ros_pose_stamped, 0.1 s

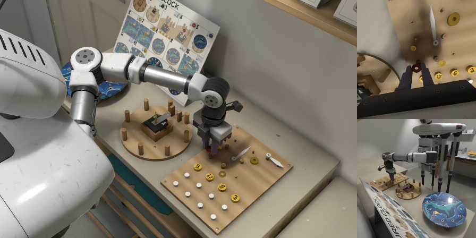R 662 -39 43, 0 -1 -100, 2 -100 1, 23. Base. Camera 17 -582 1020, 48 51 -72, 74 -67 2
pose: {position: {x: 0.6623, y: -0.0390, z: 0.0431}, orientation: {x: 1.000, y: 0.008, z: 0.001, w: 0.003}}
gripper: {position: 0.0229}
base: {forward: 0.0000, left: 0.0000, turn_left: 0.000}

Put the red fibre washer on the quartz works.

pose: {position: {x: 0.6499, y: 0.0071, z: 0.0645}, orientation: {x: 1.000, y: 0.008, z: 0.000, w: 0.003}}
gripper: {position: 0.0119}
